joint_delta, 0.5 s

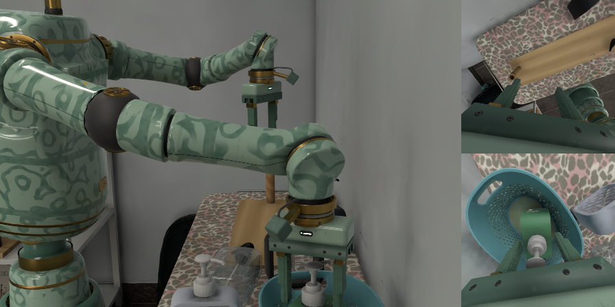R joints 82 41 -76 36 111 -97 -46, 601 -477 873, 1 1 -100, -94 34 -1, 66. L joints 79 39 -62 95 128 -136 -114, 518 221 992, 0 0 -100, -59 -81 0, 70. Torso joints 313. Base. Camera 553 -1241 1260, -8 97 -22, 100 8 -3

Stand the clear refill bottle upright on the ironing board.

R523519505537513457537500 L500500500501500500500500 B500500500
